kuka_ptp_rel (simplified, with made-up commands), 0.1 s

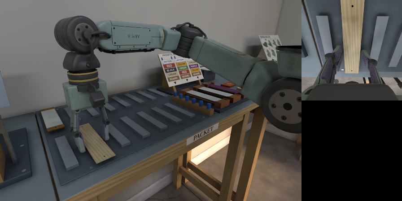R joints 9 107 -82 108 -71 92 -80, 539 341 18, 0 0 -100, 1 -100 0, 53. Torso joints 586. Base. Camera 151 440 260, 75 -55 -36, -59 -80 -1

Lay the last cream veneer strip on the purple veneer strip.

PTP_REL {A1 -0.07, A2 0.00, A3 -0.03, A4 -0.09, A5 -0.02, A6 0.01, A7 -0.03}
GRIP(39.4)
